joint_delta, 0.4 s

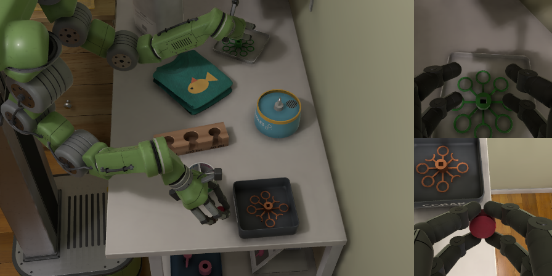R joints 40 -29 80 80 154 122 -161, 471 -441 126, 56 -13 -82, -10 -99 9, 2, tips 19 -9 146, 18 9 146, -18 9 147, -18 -10 146. L joints -10 14 29 76 96 117 -74, 640 275 80, 39 65 -65, 85 -52 0, 46, tips 18 31 147, 18 -31 147, -18 -31 147, -18 31 146. Torso joints 614. Base. Camera 338 -1174 1350, 8 62 -78, 99 -13 1

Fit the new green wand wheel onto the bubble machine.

R500500500500500500500501t499500500i500500501m500500500r500500500 L508502468488534453550488t500493500i500507500m500507500r500493500 B500500500
